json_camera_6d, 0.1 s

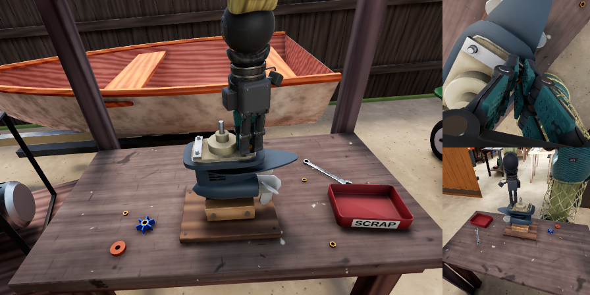R 60 -9 534, 7 82 56, 32 52 -79, 7. Base. Camera 553, -7 -82 -56
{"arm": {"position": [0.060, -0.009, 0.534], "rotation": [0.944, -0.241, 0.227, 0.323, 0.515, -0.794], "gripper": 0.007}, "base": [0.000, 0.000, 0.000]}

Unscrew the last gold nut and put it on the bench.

{"arm": {"position": [0.061, -0.008, 0.535], "rotation": [0.688, -0.452, 0.568, 0.722, 0.346, -0.599], "gripper": 0.000}, "base": [0.000, 0.000, 0.000]}
